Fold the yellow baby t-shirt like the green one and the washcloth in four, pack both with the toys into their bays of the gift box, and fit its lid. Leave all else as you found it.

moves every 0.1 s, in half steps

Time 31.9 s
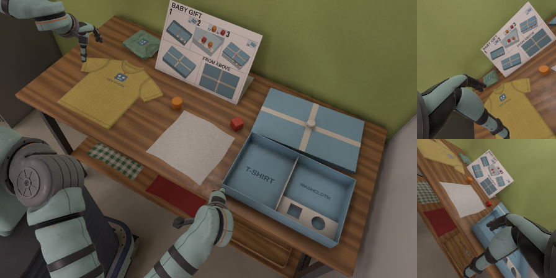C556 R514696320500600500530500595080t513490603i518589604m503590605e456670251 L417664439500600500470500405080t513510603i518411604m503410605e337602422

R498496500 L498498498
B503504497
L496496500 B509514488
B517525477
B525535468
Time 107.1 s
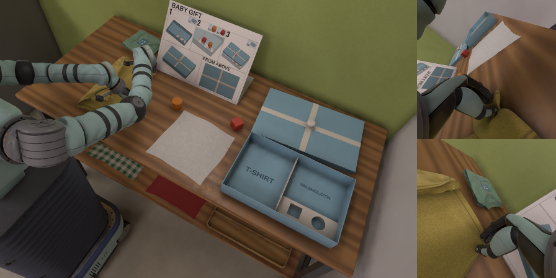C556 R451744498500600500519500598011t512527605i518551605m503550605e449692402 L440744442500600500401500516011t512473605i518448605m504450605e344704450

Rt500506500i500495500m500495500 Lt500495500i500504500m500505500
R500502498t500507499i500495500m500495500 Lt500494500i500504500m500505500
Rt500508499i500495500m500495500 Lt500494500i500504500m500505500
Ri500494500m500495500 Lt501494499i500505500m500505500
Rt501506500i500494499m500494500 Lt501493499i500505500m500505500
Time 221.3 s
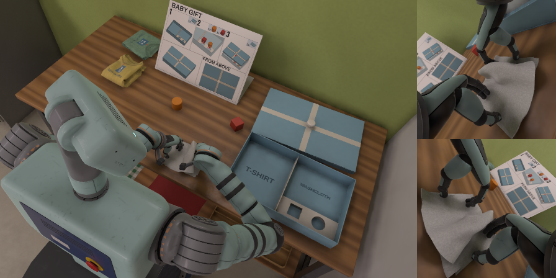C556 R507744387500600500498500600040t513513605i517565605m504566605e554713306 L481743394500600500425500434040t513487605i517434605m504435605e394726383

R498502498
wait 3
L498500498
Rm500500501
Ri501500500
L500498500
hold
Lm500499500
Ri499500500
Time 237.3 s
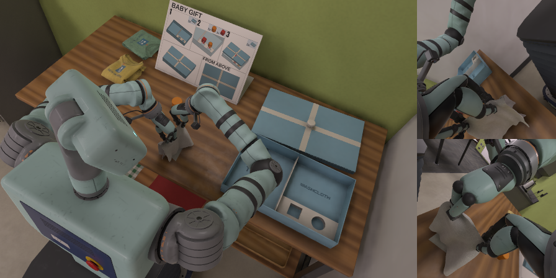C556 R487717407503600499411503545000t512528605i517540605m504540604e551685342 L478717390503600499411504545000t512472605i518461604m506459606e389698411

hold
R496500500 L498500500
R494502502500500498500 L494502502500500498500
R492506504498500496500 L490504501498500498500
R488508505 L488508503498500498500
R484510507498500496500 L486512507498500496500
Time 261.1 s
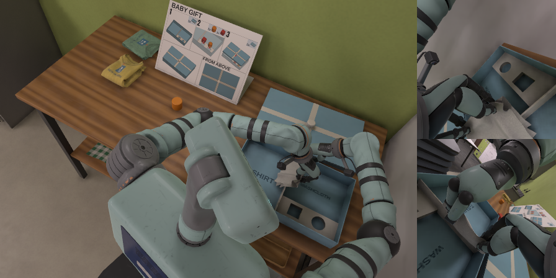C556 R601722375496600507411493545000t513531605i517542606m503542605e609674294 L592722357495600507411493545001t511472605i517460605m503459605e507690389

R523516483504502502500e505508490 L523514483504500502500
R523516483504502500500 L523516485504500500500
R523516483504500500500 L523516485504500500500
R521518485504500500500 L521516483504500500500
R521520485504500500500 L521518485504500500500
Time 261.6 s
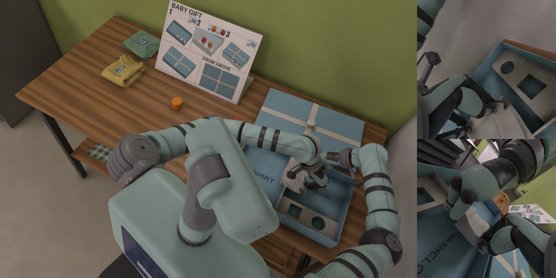C556 R608728371494599510411490545000t513531605i517542606m503542605e611677290 L600728353493599510411490545001t511472605i517460605m503459605e514690383

R521518485 L521520487504500500500
R521520485502500500500 L521520485504500500500
R521518485504500500500 L521518485504500498500
R519518485e490520503 L521518487504500498500
R519518485502500500500 L519516487
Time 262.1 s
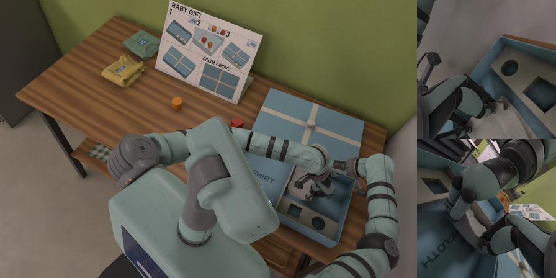C556 R615733368493599513411488545000t513531605i517542606m503542605e610681289 L606734350493599513411488544001t511472605i517460605m503459605e519690375

R517518487502500500500 L517516487502500500500
R515516489502502500500 L513516489
R513512491 L511512491502500500500
R510508493 L510510493
R506506492502500500500 L508506492
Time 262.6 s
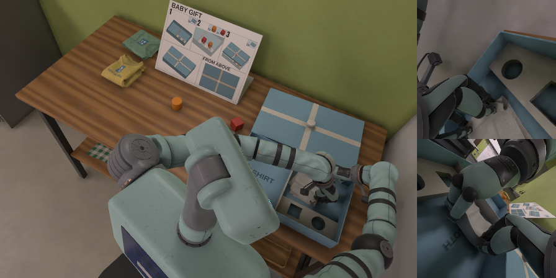C556 R620739365492599515412486545000t513531605i517542606m503542605e609684289 L611739347492599515411486544001t511472605i517460605m503459605e524690368

R504504494 L504504494502500498500
R502502496e489508513 L502502496
R500500496
hold
R496496498
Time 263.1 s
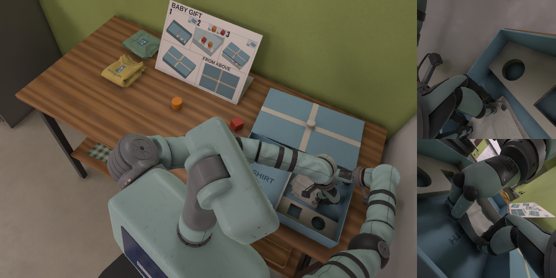C556 R622740364492598516412486545000t513531605i517542606m503542605e608685290 L612740346493598516411486544001t511472605i517460605m503459605e525690366

hold
hold
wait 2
R494496500
hold
R494496500
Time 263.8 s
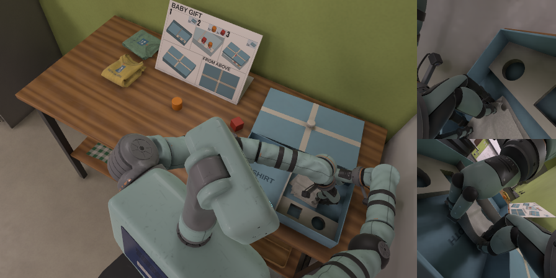C556 R621740364492598516412486545000t513531605i517542606m503542605e608685290 L612740346493598516411486544001t511472605i517460605m503459605e524690366

hold
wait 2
R498496498t502519493i499488495m501496498 Lt504480493i499510496m501504498
R500496496t501507497i500501500m501505500 L498496498t503491497i500498500m501495500
R500496494500500498500t500493499i501512500m501512500 L502496496t502504499i501486501m500488500e508488494
R502496494t500488499i501515500m501516500 L504496496t502509499i502482500m500484500e510484495
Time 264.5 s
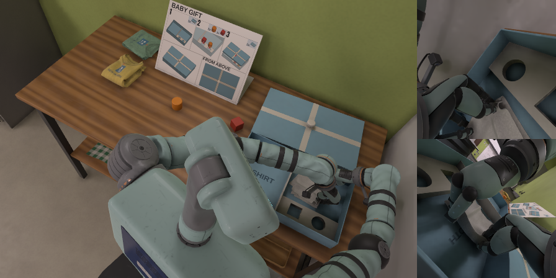C556 R622740364493598516412486545002t513531604i517545606m503547605e608685289 L613740346493598516411486544003t512471604i516456606m504454605e525689366

R504496494t499486500i500519499m500514500 L504498496t501512500i502481499m500485500e508486492
R502496494t499491500i500510499m500508500 L502496494500502498500t500508500i501489499m500491500e508488492
R502496492500500498500t500497500i500503499 L502496494t500503500i501496500m500497500e508488492
R502496492i500499500 L504496494e509488490
R504498494500500498500 L504496494e509490488
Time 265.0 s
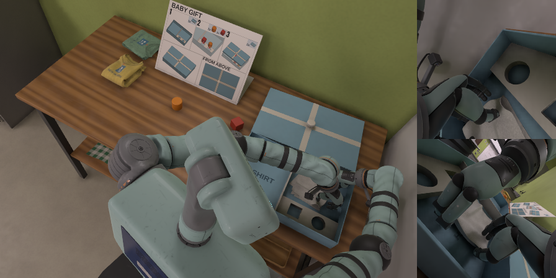C556 R624741362494599516411487545029t513519604i518560605m503560605e609685289 L615741344493598516412487545028t513481604i518440605m503440605e527685365

R504496494 L504496496500500498500e509490488
R502496492500500498500 L502496496e509490488
R502496492 L502498496e509490488
R500496494 L502498496e509492488
R500494496 L500494496e506492492
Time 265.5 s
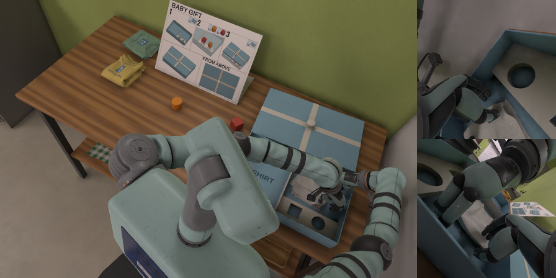C556 R626741361495599516411488545028t513519604i518560605m503560605e609685289 L617741343494599516412487545028t513481604i518440605m503441605e529683363

R500488496500500498500 L500488496500500498500e504488496
R500482496 L500480496e504486500
R498474496498500496500 L498472498498500496500e504482508
R496464498496500496500 L496466500496500496500e499482516
R494460500496500496500 L492462502496500496500
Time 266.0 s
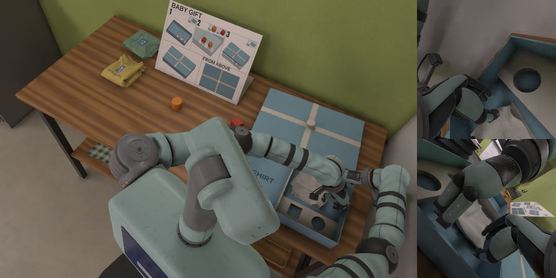C556 R627736361497599515411491545028t513519604i518560605m503560605e611682287 L618736343497599515411490545028t513481604i518440605m503441605e529678365

R490462501494500494500 L490462501494500494500
R488462503494500494500 L488462503494500494500
R486464505494500496500 L486464505494500496500
R484466507494500496500 L482466507494500496500
R481468509496500496500 L479470509494500496500
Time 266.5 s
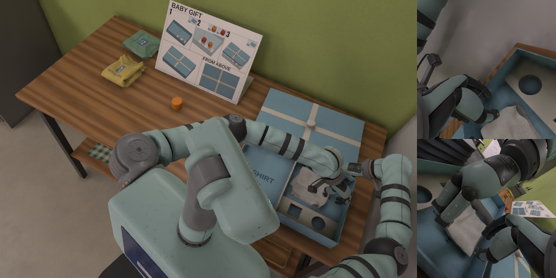C556 R625726362502600509411498545028t513519604i518560605m503560605e613677285 L616726344502599510411497545028t513481604i518440605m503441605e526676375

R481474509498500496500 L482476507496500496500
R486482505498500498500 L486482505496500498500
R492490502
R496494500 L496494502500500500500
hold
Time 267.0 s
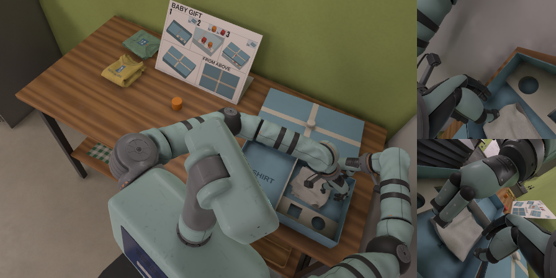C556 R622723363504600508411500545028t513519604i518560605m503560605e613676286 L613723345504600508411500545028t513481604i518440605m503441605e523675379

hold
hold
B499503501
B498509502
B497516503
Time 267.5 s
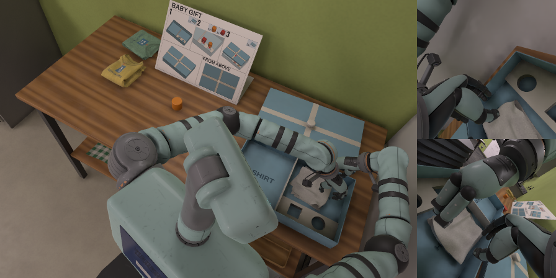C556 R620723365504600508411500545028t513519604i518560605m503560605e612676287 L611723346503600508411499545028t513481604i518440605m503441605e521675380

B496522505
B494528507
B493535508
B492540509
B491545510
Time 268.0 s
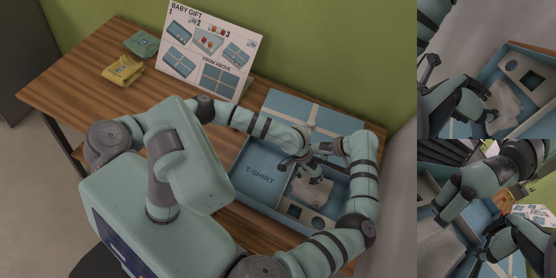C556 R601723379504600508409500542028t513519604i518560605m503560605e597676300 L593723360503600508409500542028t513481604i518440605m503441605e504675390

B489550511
B488554512
B488558514
B487562514
B486565515
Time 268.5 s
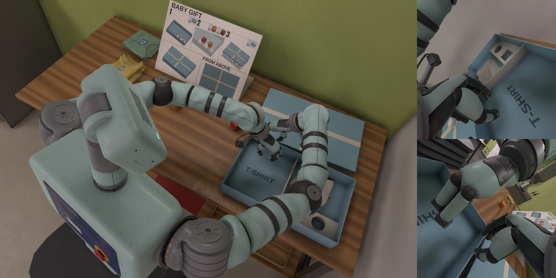C556 R568723402503600508407500537028t513519604i518560605m503560605e569676321 L561723383503600508407500538028t513481604i518440605m503441605e471675407

B486566515
B486567515
B485569516
B485570516
B485569516
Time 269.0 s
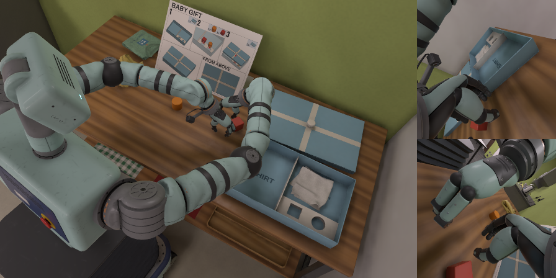C556 R532723424503600508405500532028t513519604i518560605m503560605e533676346 L525723404502600508405500532028t513481604i518440605m503441605e431675426

B486568516
B486566515
B486565515
B487562514
B488558513
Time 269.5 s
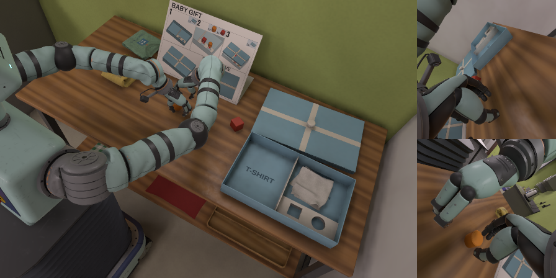C556 R487723448502600509403500526028t513519604i518560605m503560605e498676368 L482723428502600508404500526028t513481604i518440605m503441605e391675442

B488554513
B489550512
B491546510
B492540509
B493534508
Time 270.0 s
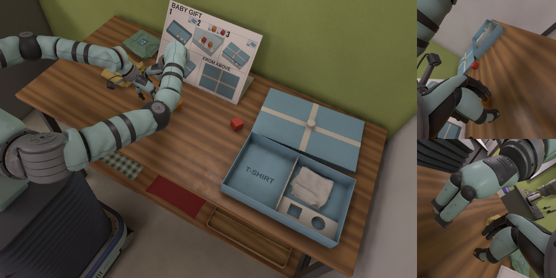C556 R458723462502600509402500522028t513519604i518560605m503560605e471676383 L454723441502600508403500522028t513481604i518440605m503441605e361675452

B494529507
B495523505
B497516503
B498510502
hold
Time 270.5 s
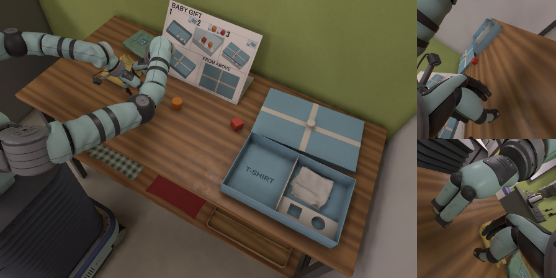C556 R447723466502600509402500521028t513519604i518560605m503560605e459676388 L443723446502600508402500521028t513481604i518440605m503441605e348675455

hold
Rt500498500i500501500m500501500 Lt500501500i500499500m500499500
R498496498500504500500t500493500i500507500m500507500 L492496502500498500500t500507500i500494500m500493500
R496494502498506500500t500492500i500508500m500507500 L480494507498496498500t500508500i500493500m500492500
R496494504498508500500 L473492511498496498500
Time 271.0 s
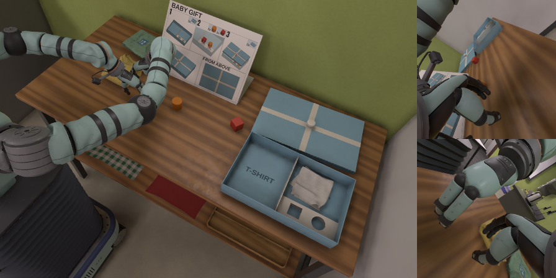C556 R448723466502600508403500523038t513514604i518565605m503565605e459675389 L442723446502600508402500519038t513486604i518435605m503435605e346675457

R496494504498512502500 L469492514496494498500
R498494504498516502500 L465494514496490500500
R498494506496518502500 L461494516496490500500
R496494506496522504500 L457492520496488498500
R492494506498524504500 L453492523494486498500
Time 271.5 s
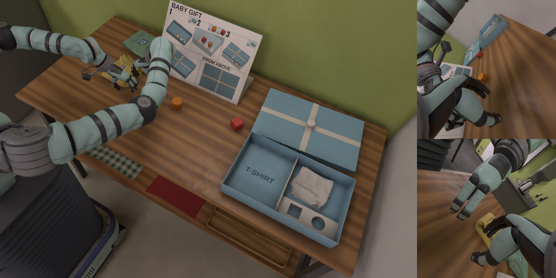C556 R448722468500600504409499541044t513511604i518568605m503567605e460675388 L431721452503600505400503509043t513489604i518433605m503432605e336675464

R490494505498526504500 L452496527494486498500
R492494504498526506500 L454496529494484498500
R490494503498526506500 L456496532494482498500
R490494505498528506500 L462496534496482498500
R488494505500528506500 L464498534496484498500
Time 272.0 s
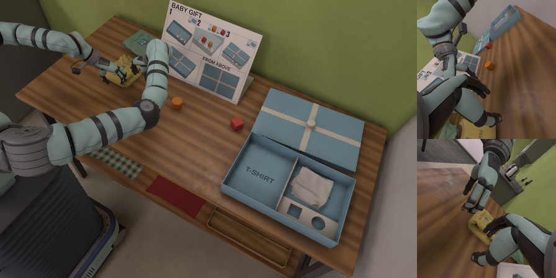C556 R445721470496600502422496563044t513511604i518568605m503567605e462676384 L420721461506600501400506493043t513489604i518433605m503432605e322676469

R486494505500528506500 L466496534496484498500
R486496503500528506500 L470496534496484498500
R486496503500526506500 L472498532496484498500
R486496505500526506500 L472498532496484498500
R484498505500528504500e506492494 L472498530496484498500
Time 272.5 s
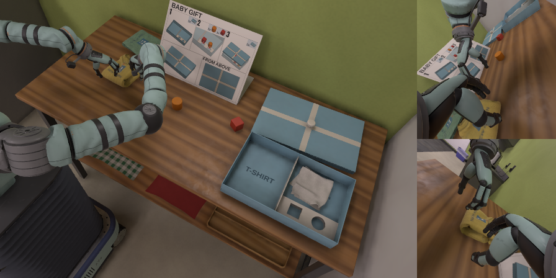C556 R441721472491600503442492581044t513511604i518568605m503567605e465676381 L412721470508600498403508477043t513489604i518433605m503432605e313677471

R482500505502528504500 L472500528496484498500
R480500505502526506500 L472500528496484496500
R480500503500526506500 L474502531496486496500
R480502503500526506500 L476504529496486498500
R478504505502528504500 L478504527496486496500
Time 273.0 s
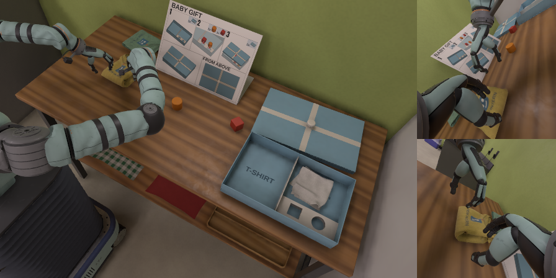C556 R436722474487599506466490593044t513511604i518568605m503567605e466674379 L406722479512599495408509463043t513489604i518433605m503432605e305678472

R478504505502528504500 L478504527496486496500
R478504503500526506500 L483504523498486496500
R480506503500526506500 L487506519498486496500
R480506503502528504500 L493508518498486496500
R480508503504528504500 L497508516498486496500
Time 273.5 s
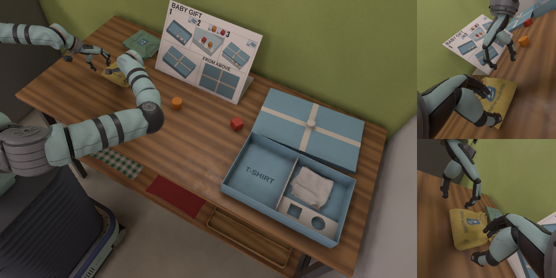C556 R431724475485598510489488599044t513511604i518568605m503567605e466673379 L403724485517598494413512452043t513489604i518433605m503432605e301681472

R480510503504528504500 L497510514498486494500
R480512503504526504500 L497510512498486494500
R482512503504526504500 L499512510498486494500
R482514503504524504500 L500516508498488494500
R484514501504522504500 L502514508500490496500
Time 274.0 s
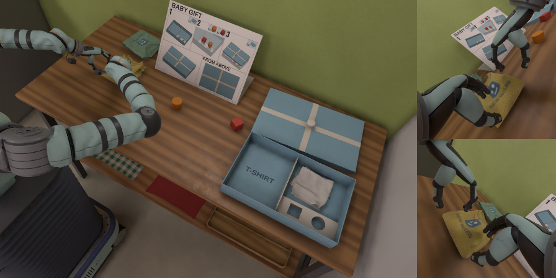C556 R426729477484597518517485597044t513511604i518568605m503567605e463680380 L403729489523597495422515440043t513489604i518433605m503432605e300685470

R486514501504520504500 L502514506500490496500
R490512501504516502500 L500510504500492496500
R490508499504512500500 L500508504500494496500
R492506500502510500500 L500506502500494498500
R494504500502506500500 L500504500500496498500
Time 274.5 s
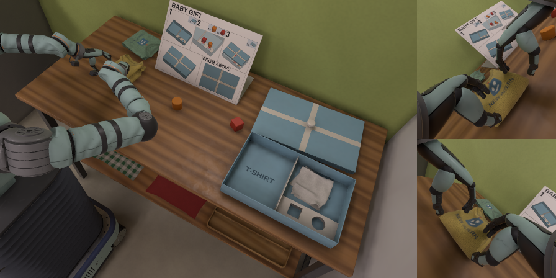C556 R423732478485596522530483594044t513511604i518568605m503567605e460687381 L403732490526596496426517435043t513489604i518433605m503432605e300689468

R496500498502504500500
R498498498
hold
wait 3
R498502498 L500502498
R498506500 L498506498
